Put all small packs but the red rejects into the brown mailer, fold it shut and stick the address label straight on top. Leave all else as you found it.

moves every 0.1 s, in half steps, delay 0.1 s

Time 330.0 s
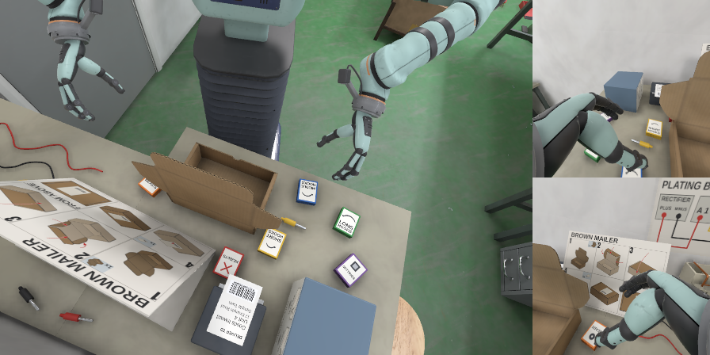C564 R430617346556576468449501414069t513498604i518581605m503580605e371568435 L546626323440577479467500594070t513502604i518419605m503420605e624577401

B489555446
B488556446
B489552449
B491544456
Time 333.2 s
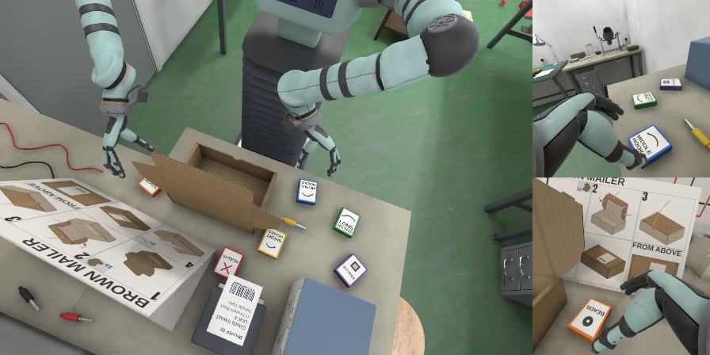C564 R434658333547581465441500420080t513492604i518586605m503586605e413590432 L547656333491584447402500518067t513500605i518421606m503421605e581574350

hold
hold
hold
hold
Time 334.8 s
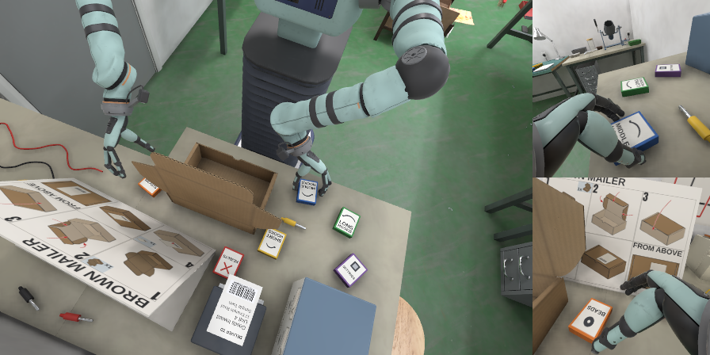C564 R435658333547581465440500420080t513492604i518586605m503586605e413590432 L545671324492585448401500516055t513495605i518427606m504427605e578585349

Lt500502500i500499500m499500500
Lt500496500i500502500m500501500
Lt501491499i500507499m500503499
Lt501486499i500509499m500504500
L500494500t501488499
L498468501500502500500t500486498i500510499m500507499
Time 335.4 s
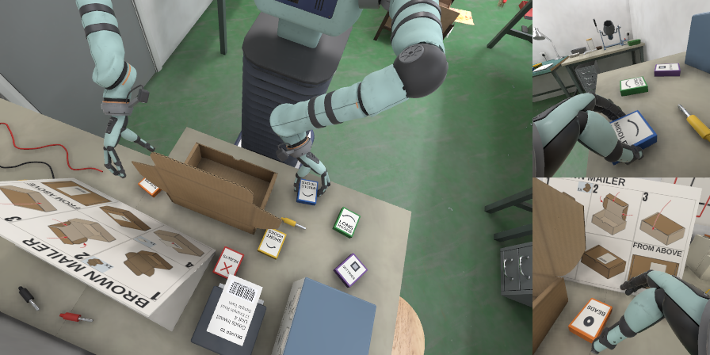C564 R435658333547581465440500420080t513492604i518586605m503586605e413590432 L545672324492585448401500516048t513491605i518431605m504430605e577585349

L494436499500506500500
L472416496503518500500
L447410493504532499500t501486499
L423424491505536496500
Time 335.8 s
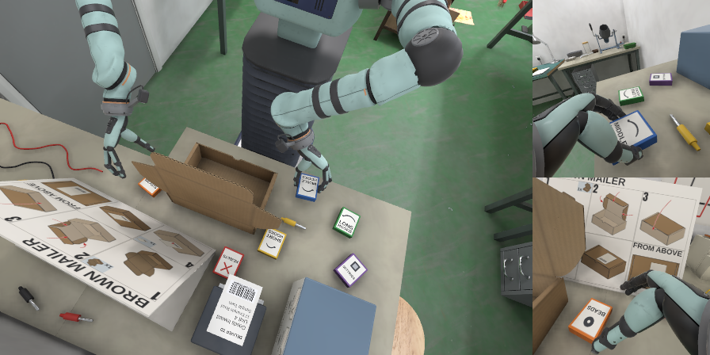C564 R435658333547581465440500420080t513492604i518586605m503586605e413590432 L542660323488585449403500523047t512491604i518432605m504431605e578576350

L406444492503534498500
L392468494502526499500
L388488498503520500500
L384498500503516500500
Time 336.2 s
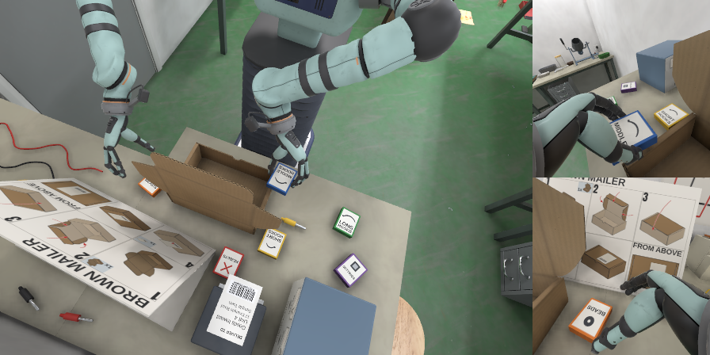C564 R435658333547581465440500420080t513492604i518586605m503586605e413590432 L521648322478587456411501546047t512492605i518432605m504432605e569568354

L384500500500516500500
L384498500501518502500
L390498501501518502500
L407500500500514503500
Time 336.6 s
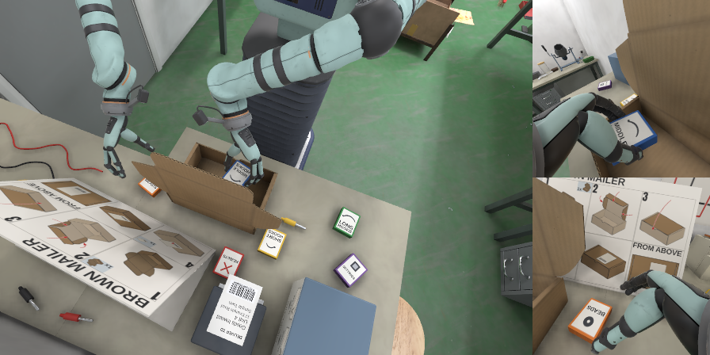C564 R434658333547581465440500420080t513492604i518586605m503586605e413590432 L495648322474588461418500557047t512492605i518432605m504432605e551575360

L430500501500510503500
L463498501498506501500
L491498502
hold
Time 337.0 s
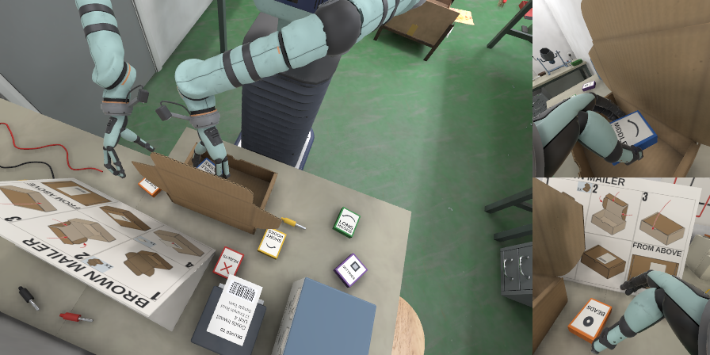C564 R434658333547581465440500420080t513492604i518586605m503586605e413590432 L478649322471589464422500563047t512492605i518432605m504432605e540582368

Lt502485498i499509499m500505499
hold
hold
R514520492 L500532497
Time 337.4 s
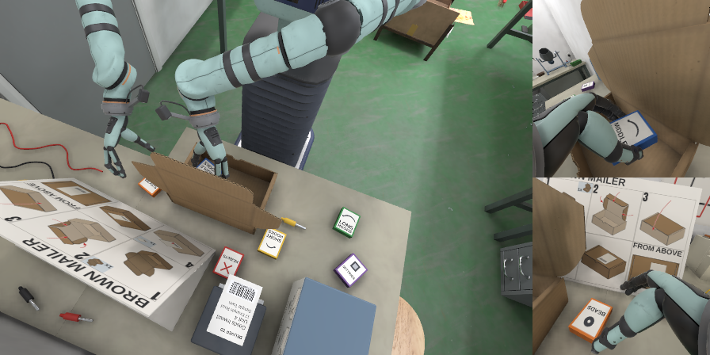C564 R435658333547581465440500420080t513492604i518586605m503586605e413590432 L478649322470588463422500563047t513492604i518432605m504432605e540582368

R528542481 L500566493
R533548477501500502500 L498578491
R531544479t500504500i500499500m500497500 L500574493501502502500e491580514
R525534486t500509500i500493500m500492500 L502556496e497572512
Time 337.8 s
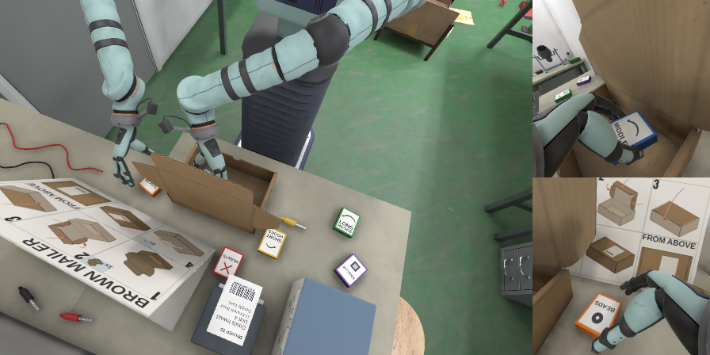C564 R439666329547582466441500419080t513492604i518586605m503586605e416597428 L477661321471588464422500563047t513492604i517432605m504432605e537592370

R520522493t500513500i500490500m500488500 L504536499t501489499i500507499m500504499e497552512
R512510499t500507500m500489500 L504518505t500496500i500502500m500501500e497532510
Rt500505500i500494499m500495500 Lt500501500i500499500m500499500
Ri500501500m500499500 Lt500501500i500499500m500499500
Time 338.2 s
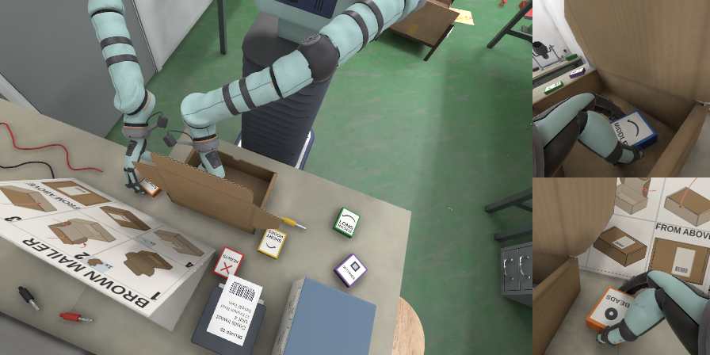C564 R442671327546582466440500420063t513502604i518577606m504578605e419602425 L477670320470589464423499563048t514492604i518432605m504431605e537603372

Rt500511500i500498500m500498500 Lt500502500i500498500m500498500
Rt500516500i500495501m500497500 Lt500502500i500498500m500497500
Rt500516500i500492501m499496500 Lt500505500i500494500m500495500
Rt500516500i500491501m499494500 Lt500504500m500495500
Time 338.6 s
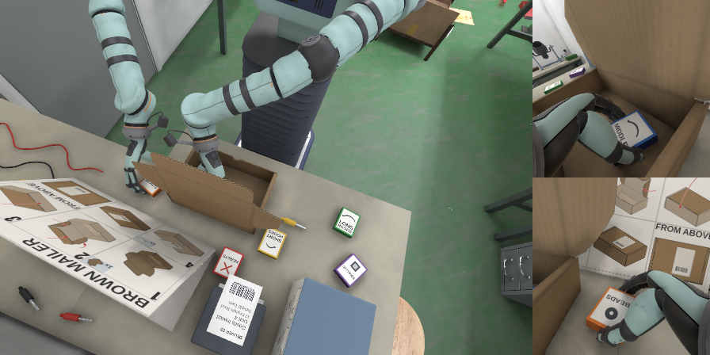C564 R442672327546582466440500420062t513503604i518578605m504578605e419603425 L477671320470588464423499564053t513494604i518430605m504429605e537603372

Lt500502500
Rm500493500
hold
Lt499500500
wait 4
L506496501
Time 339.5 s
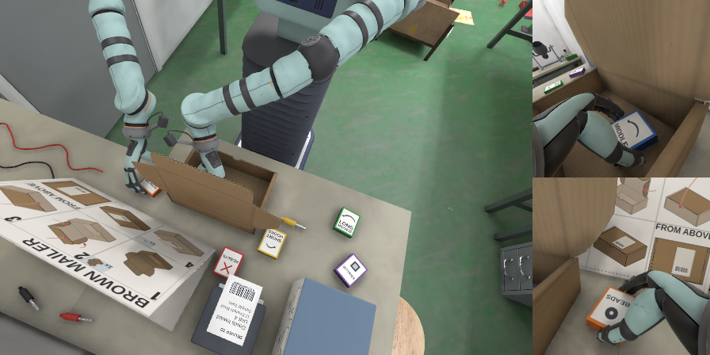C564 R442672327546582466440500420061t513504605i518577606m504577605e419602424 L477671320470588464423499564061t512498604i518424605m504424605e537603372

hold
hold
hold
R499466506 L505460504t500504500i500495500m500495500
R495432516 L511422504
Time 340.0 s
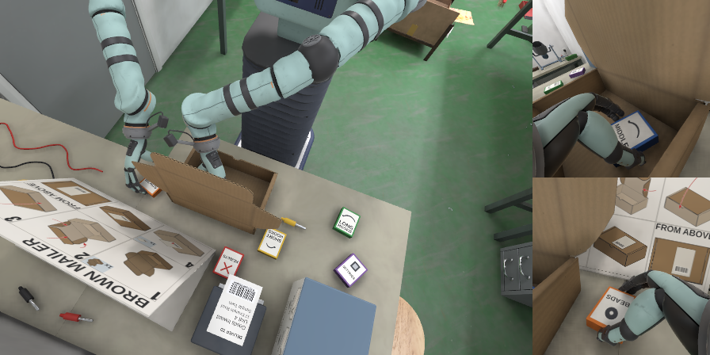C564 R442672327546582466440500420061t513504605i518577606m504577605e419602424 L477670320470588464423499564061t512498604i518424605m504424605e538603371

R481418545 L530408500500506500500
R476418571501498502500e465426562 L554408492498514501500
R517420565502498503500e478432547 L584426478500526503500
R570428539505498504500 L610448463501534504500
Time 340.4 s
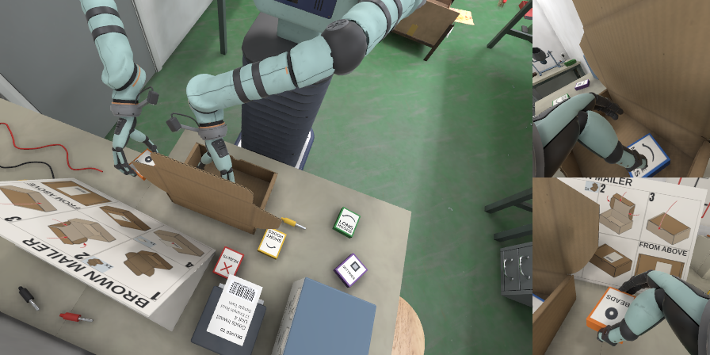C564 R438656335546582466440499420061t513504605i518577606m504578605e413589434 L483653319467588465426500568069t512502604i518420605m504420605e547585361

R605448506506496505500 L623462457499536506500
R619472477 L623466457499538506500
R616494457502498503500t502515499 L618472453501542504500e665488485
R608508447 L610482449498548504500t500503500i500498500m500497500
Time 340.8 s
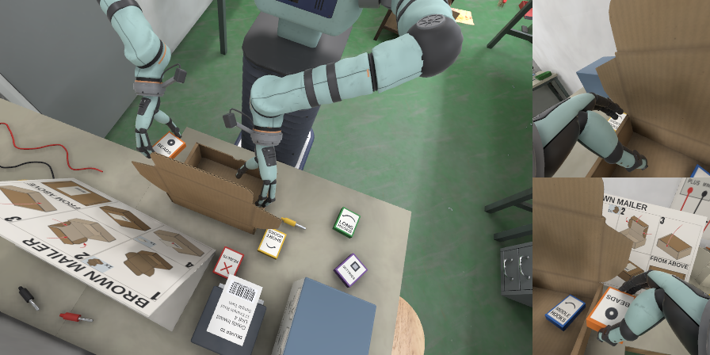C564 R458646337544584469442500419061t512504605i518577606m504578605e415583429 L507644310455586475448498585070t512502604i518419605m504420605e580573350

R591514451501498502500 L592504445498552507500t500508499i500493499m500492500
R569512462 L569528442498554507500i500492499m500492500
R537504479 L547548439498556507500
L529560443498554507500
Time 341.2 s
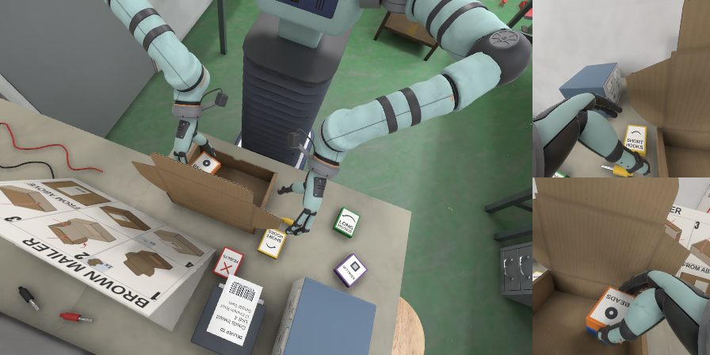C564 R478649326543586471443501418061t514504604i518577606m504577605e427587413 L526645298446584493484498599081t512508604i518413605m504413605e609578351

R498498501 L514554456499544508500e459508489
L507542467498532507500e406468486
L508518471495520504500e398460492
L508496484496508501500e439480496
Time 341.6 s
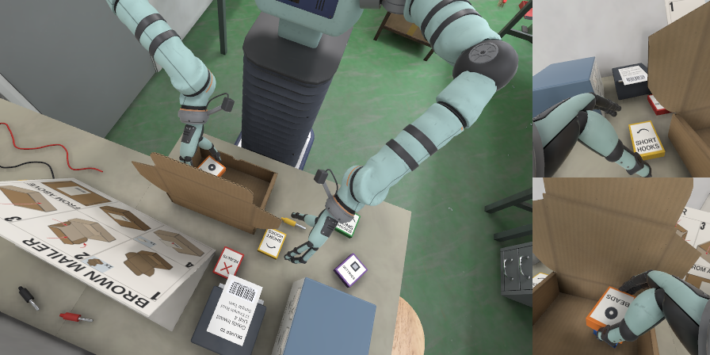C564 R480649325543586470443500418061t514504604i518577606m504577605e428587411 L530658288442581512518498598081t512510603i518411604m504411605e601579349

Le477494500
hold
hold
R499524498 L482520509500502500500e496532495
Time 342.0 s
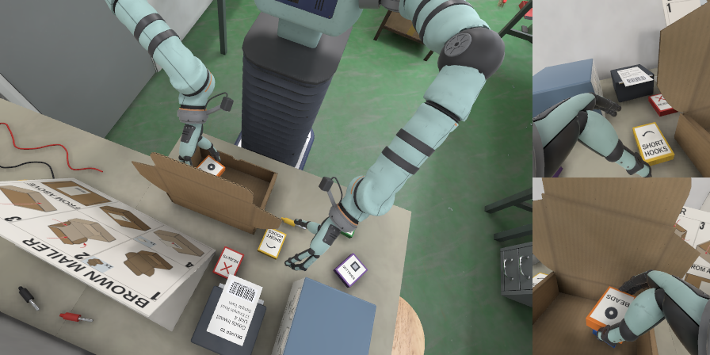C564 R479649325543585470443500418061t514504604i518577606m504577605e428587411 L531658285442581513522500598081t512510603i518411604m504411605e594575349

R495552494 L463542514e494558492
R494558492t500515500 L460548510e487562493
R495554494 L464546510t500493501i500502501m500503500e485558497
R499540498498502501500 L473534511t500488501i500508501m500509500e486548498
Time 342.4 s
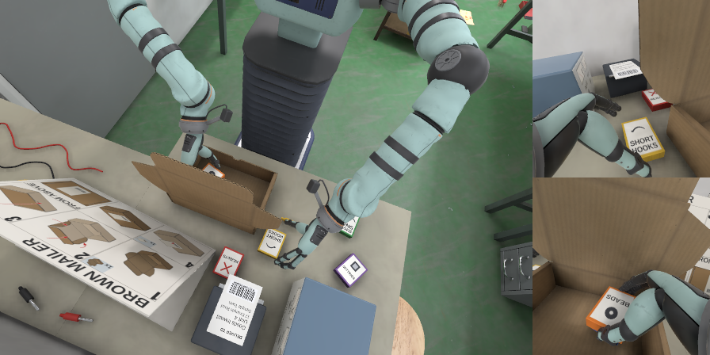C564 R478658324543585471443501418061t514504604i518577606m504577605e430594410 L525666287443581514523499597081t512510603i518411604m504411605e593585348

R501524502t500512500i500493500m500495500 L482522509t500485501i500511501m500513500e488534501
R501512504t500504500i500498500m500498500 L493510508t500493500i500512500m500513500e490520500
Rt500499500i500501500m500501500 L498500507498500501500t500501500i500509500m500505500e493508500
Rt500499500i500501500m500501500 Lt500496500i500499500m499501500e493502500
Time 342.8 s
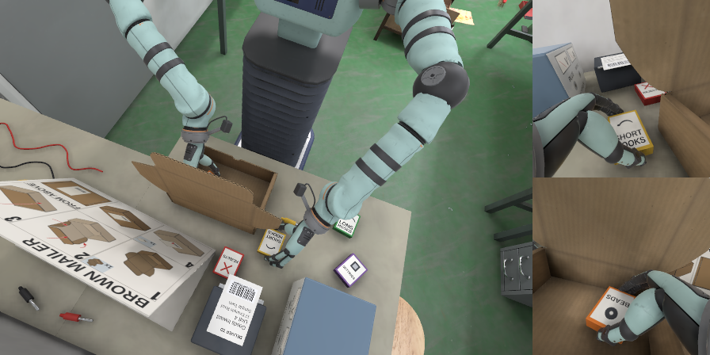C564 R478666323542586470442500419061t513503605i518577606m504578605e431599410 L521672288443581514523500597065t513498605i518422605m504420605e592592347

Rt500498500i500502500m500502500 Lt500488501i500499501m500501501
Rt500498500i500503500m500503500 Lt501481500i500502501m500502500
Rt500494500i500505500m500505500 Lt500485500i500506501
Rm500503500 Li500508501m500507500
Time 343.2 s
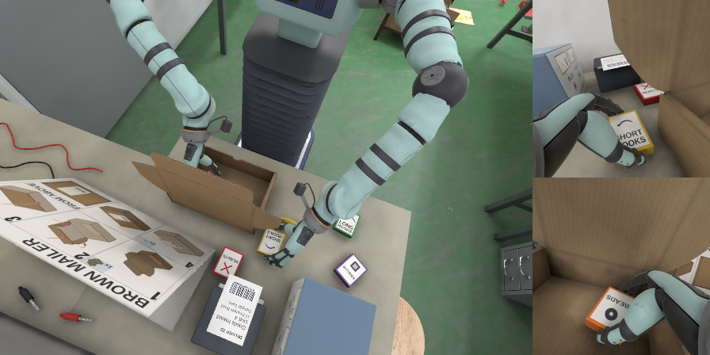C564 R478666323542585470442500419066t513501604i518580606m504580605e431599410 L521672288442581513523500597063t513496605i518421606m504420605e592592347

Ri500501500
Rt500499500i500499500
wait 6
R498496501
hold
hold
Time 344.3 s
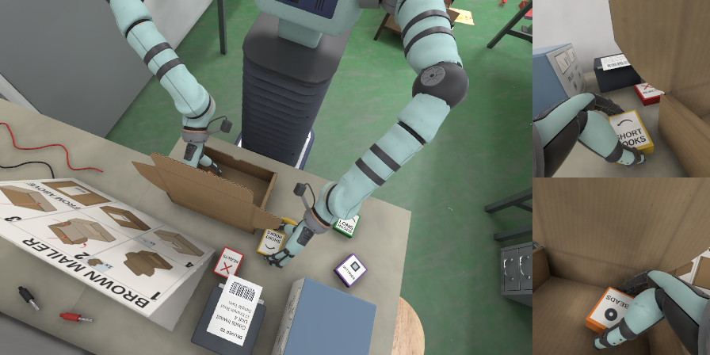C564 R478666323542586470442500419074t513495604i518583606m504583605e431599410 L521672288442581513523500597063t513496605i518422606m504420605e592592347

hold
R496460505 L507466510500496500500
R492424509t500503500i500498500m500497500 L515438516502494499500
R488422514499500498500t500509500i500493500m500492500 L531436524500486500500
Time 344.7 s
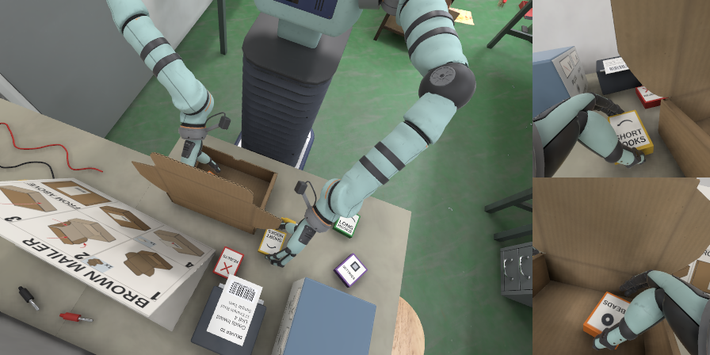C564 R477660323542585470442500419074t513496604i518582606m504583605e430597410 L522667288442581512521500598062t513496605i518422606m504421605e595592347

R482432516498500497500t500512500i500489500m500488500 L546446530500478500500
R479436516498500497500t500512500i500490500m500488500e480458523 L555450526498474501500
R470430520498500494500t500511500i500490500m500488500e476452531 L546456530500468500500
R457412530497500492500t500511500i500489500m500489500 L529458538500456500500
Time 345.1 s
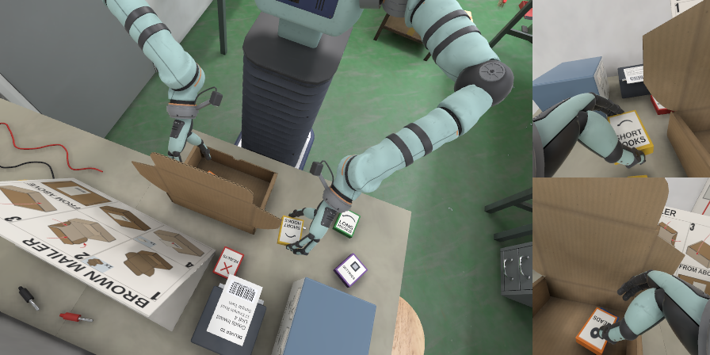C564 R473645326544584468442499419050t513508605i518571606m504570605e425586415 L532656293441581501503500600062t513496605i518422606m504421605e615592351

R447404533494500492500t500509500i500490500m500495500 L510460543500450500500
R445414527494500492500t500503500i500495500m500495500 L487470543501454502500e469462489
R446426518496500491500t500503500i500497500 L475482537501460502500e420414478
R433444498494500489500t500502499i500497499 L473482533502456499500e401414480
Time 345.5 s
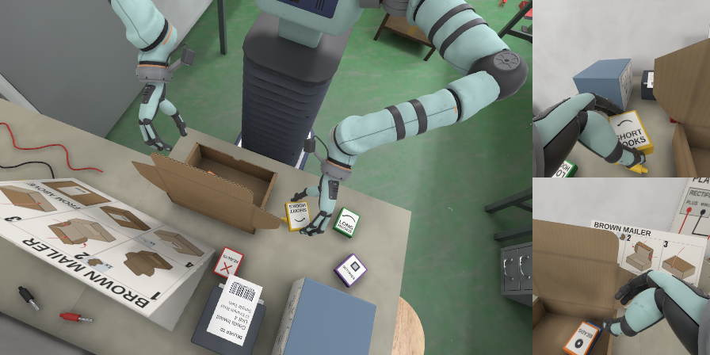C564 R462626332549580464441499419033t513516605i518562606m504562605e417576428 L533649301443580481468500595062t513496605i518422606m504421605e618587352

R411466470493500488500t500501500i500499500 L471478535500448497500e401446485
R406482456490500487500t500501500 L458480540500444497500e382462490
R419494456492502489500i500501500 L444486542500442497500e353458502
R444498470494502492500 L422494539500444497500e334472516
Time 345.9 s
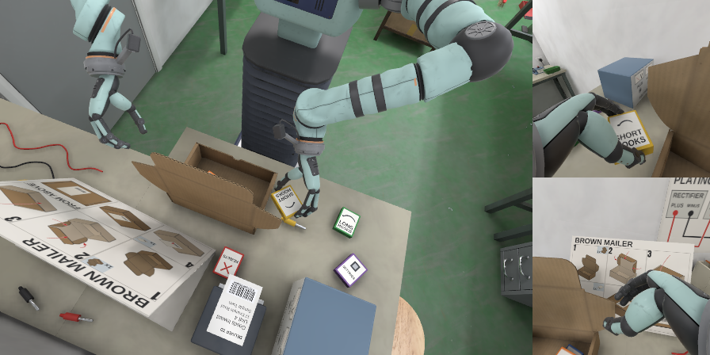C564 R444619325556573460441500419030t513518604i518560606m504560605e415574433 L525645308454580461434499576062t513496605i518423606m504421605e596573349

R476498488 L396506535500450497500
L389514529500458497500
L405518524500468500500
L438510517498480501500
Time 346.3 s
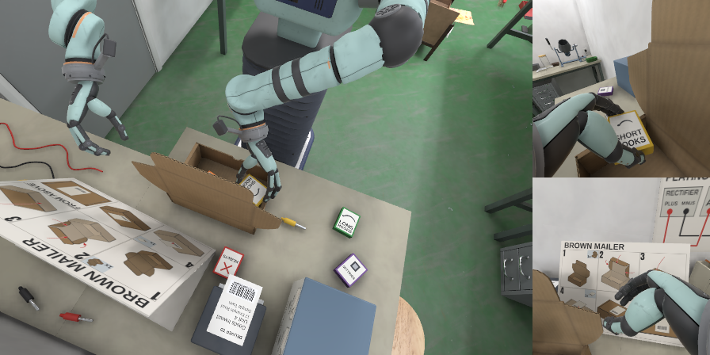C564 R438620323558570458441501419029t513518605i518561605m504560605e415576432 L504648314472581448412500548062t513496605i518423606m504421605e561574355

L476502508
hold
hold
hold
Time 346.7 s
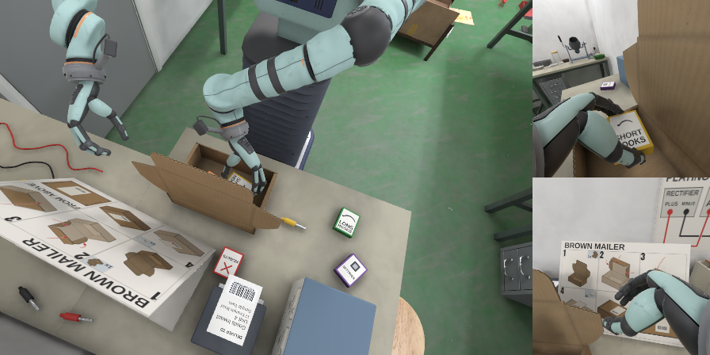C564 R439619322557570458441500419029t513518605i518561605m504560605e415576432 L498649315475580446410500543062t513496605i518423606m504421605e551579360

hold
hold
R504498502 L500498503
R507498502
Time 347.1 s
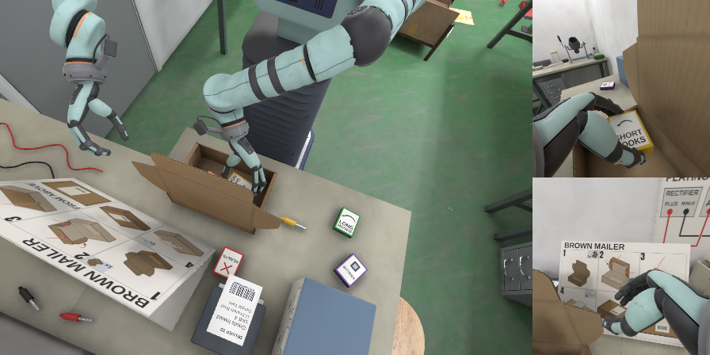C564 R438620322557570458441500419029t513518605i518561605m504560605e415576432 L498649316475580446410500543062t513496605i518423606m504421605e551579360

hold
hold
hold
L502530496
L501564492
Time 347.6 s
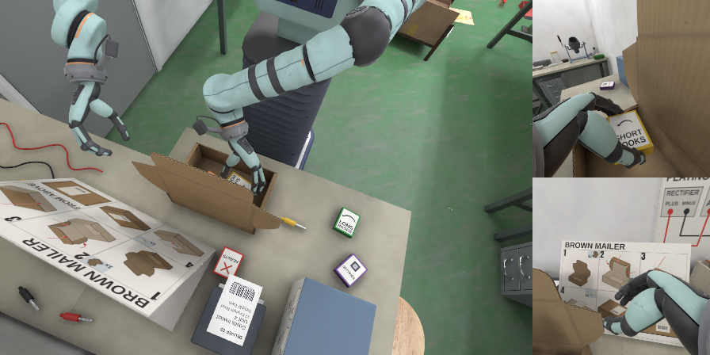C564 R439620322557570458441500419029t513518605i518561605m504560605e415576432 L498649316475580446410500543062t513496605i518423606m504421605e551579360

L501576489503500500500
L503574490
L502558496
L503538500498500501500t500490500i500505500m500505500
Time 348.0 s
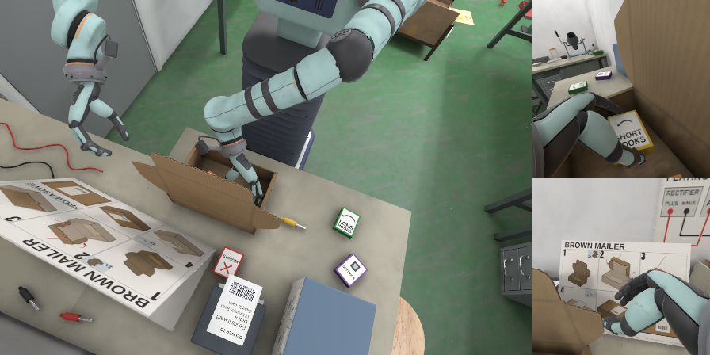C564 R439620322557570458441500419029t513518605i518561605m504560605e415576432 L497665313475581447409500542062t513496605i518423606m504421605e548592361

L504516502t500497500i500502500m500502500
Lt500501500i500499500m500499500
Lt500501500i500498500m500498500
Lt500501500i500498500m500498500
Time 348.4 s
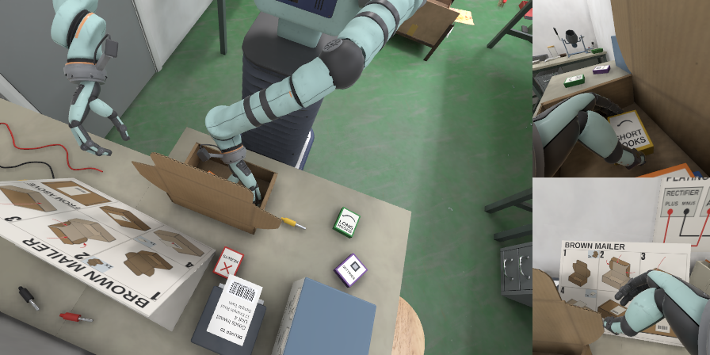C564 R439620323557570458441500419029t513518605i518561605m504560605e415576432 L498671313475581447409500542064t512498605i518422606m504420605e547597362

Lt500502500i500498500m500497500
Lt500502500
Li500500501m500499500
Lt500503500i500501500
Lt500503500i500500499
Li500499499
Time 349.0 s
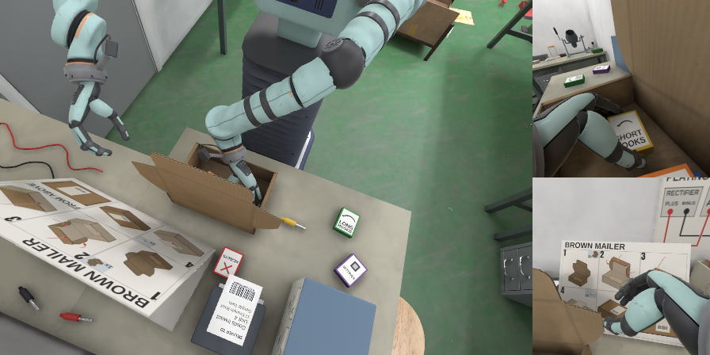C564 R439620322557570458441500419029t513518605i518561605m504560605e415576432 L498671313475581447409500542071t512501604i518419607m504417605e547597362

hold
L502498503i500498500
hold
hold
L504458505t501499500
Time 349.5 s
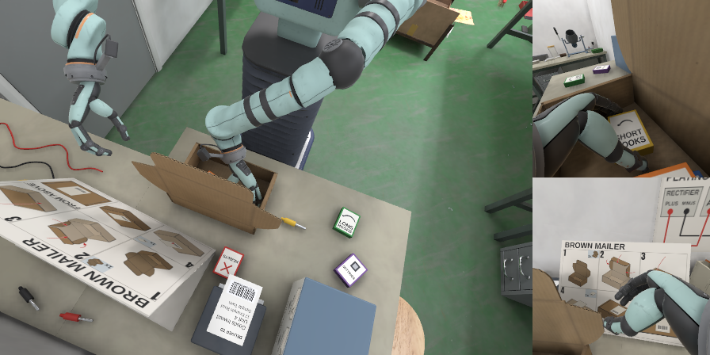C564 R439620322557570458441500419029t513518605i518561605m504560605e415576432 L497671313475581447409500542074t512504604i518417606m504417605e547597362

L504418509t501495501i500502500m499502500
L496402518t501490501i500506501m500503500e510432493
L495404524502500499500t500498500i500501500m500502500
L541438514506502498500
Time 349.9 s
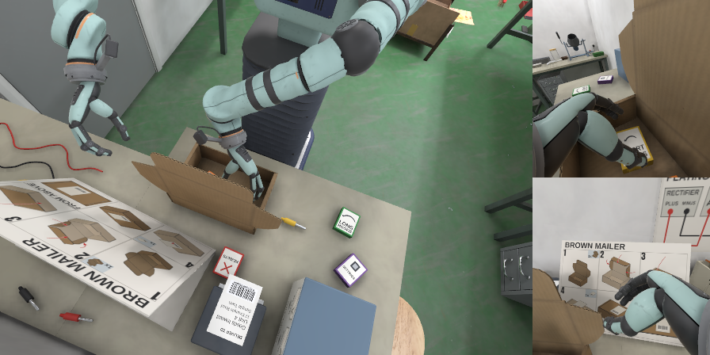C564 R439620322557570458441500419029t513518605i518561605m504560605e415576432 L497654316475581447410500543065t513498605i518421606m504419605e549585360

L593478500509502496500t500496500i500502500m500503500
L621500491509502496500t500501500i500498500m499500500
L632510485509502496500t500495500i500502500m500502500
L633512484511502494500t500504499i500500499m499500500
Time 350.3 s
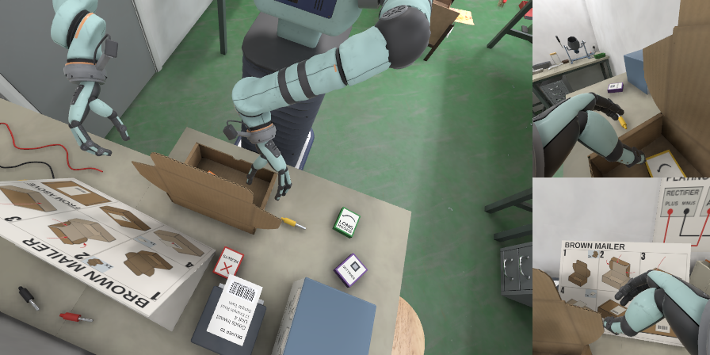C564 R439620322557570458441500419029t513518605i518561605m504560605e415576432 L517650315476584452411500545064t513497605i518420606m503421605e564574354

L632510485511502494500m500501500e609490482
L631510488511500494500e608494490
L630512486509502496500e606494500
L629512484508502494500t500501500e603500507
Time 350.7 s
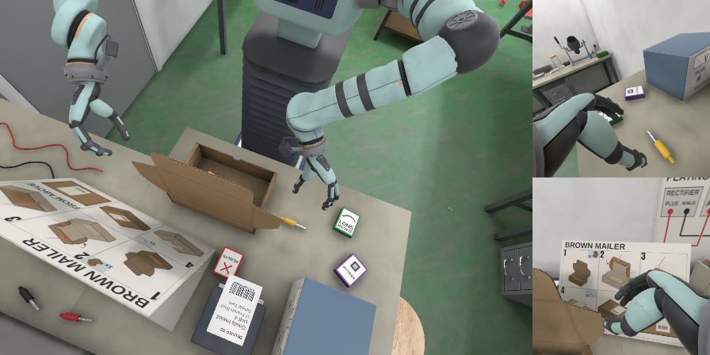C564 R439620322557570458441500419029t513518605i518561605m504560605e415576432 L545653311478588459411499546066t513500604i518421605m503421605e588570350

L626512487508502494500e598500513
L609508497508500497500
L585504506m500499500
L546502508502500499500
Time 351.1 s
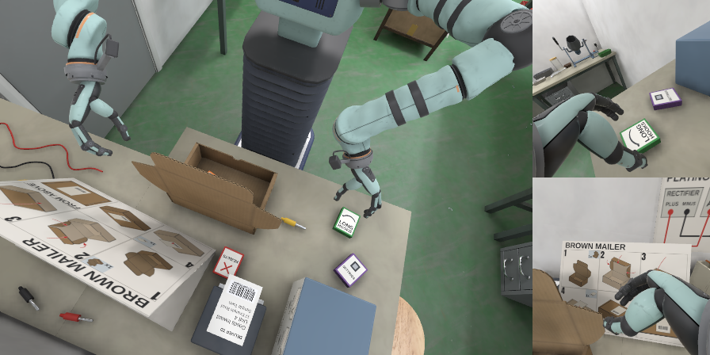C564 R439620322557571458441500419029t513518605i518561605m504560605e415576432 L571656309480591464412499547067t513501604i518421605m503421605e610569353

L514498505
hold
hold
hold
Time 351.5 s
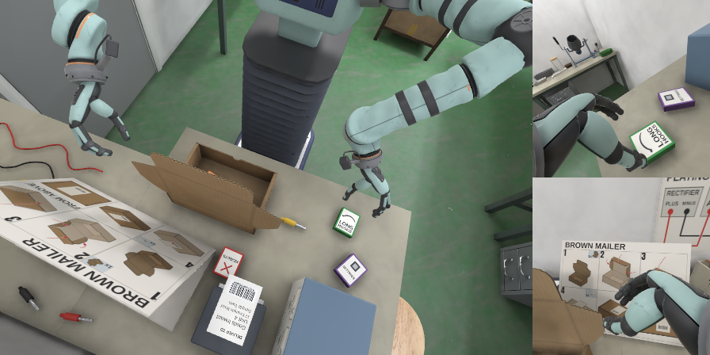C564 R439620322557570458441500419029t513518605i518561605m504560605e415576432 L574656309480591464412499547067t513501604i518421605m503421605e615569354

L501496502
L499510496
L493534485
L489548479499500498500
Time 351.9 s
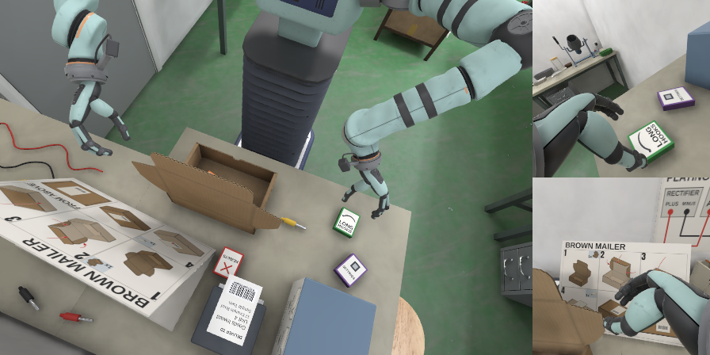C564 R439620323557570458441500419029t513518605i518561605m504560605e415576432 L574659308480591464412500547067t513501604i518421605m503421605e615570354

L489550479
L489544483t500493500i500507500m500505500
L493532488t500488500i500512500m500511500
L496518495t500487500i500512500m500512500
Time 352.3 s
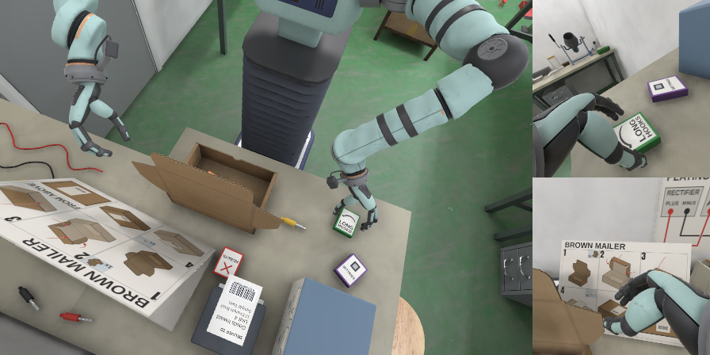C564 R439620322557571458441500419029t513518605i518561605m504560605e415576432 L571670303481591464412500547062t513498604i518424605m503423605e608578350

Lt500495500i500505500m500506500
L501498502t500501500i499500500
Lt500495500i500504500
Lt500489499i500507499m500503499
Lt500484499i500510499m500504499
